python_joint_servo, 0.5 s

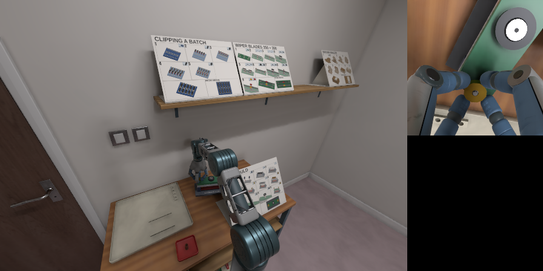R joints 51 -47 47 65 0 68 -150, 659 -162 915, 0 0 -100, -83 56 0, 27, tips 0 -22 158, 23 0 158, 0 24 158, -23 0 158. Torso joints 586. Base. Camera 22 121 1588, 80 -40 -45, -45 -89 0
arm.servo_j([0.889, -0.823, 0.816, 1.140, -0.001, 1.184, -2.610])
arm.gripper.move(0.027)
arm.move_thumb(0.000, -0.022, 0.158)
arm.move_index(0.023, 0.000, 0.158)
arm.move_middle(0.000, 0.024, 0.158)
arm.move_ring(-0.023, 0.000, 0.158)
torso.move(0.586)
base.move(0.000, 0.000, 0.000)

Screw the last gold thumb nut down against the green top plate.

arm.servo_j([0.873, -0.804, 0.814, 1.146, -0.002, 1.185, -2.500])
arm.gripper.move(0.009)
arm.move_thumb(0.000, -0.013, 0.154)
arm.move_index(0.009, 0.000, 0.152)
arm.move_middle(0.000, 0.011, 0.152)
arm.move_ring(-0.010, 0.000, 0.152)
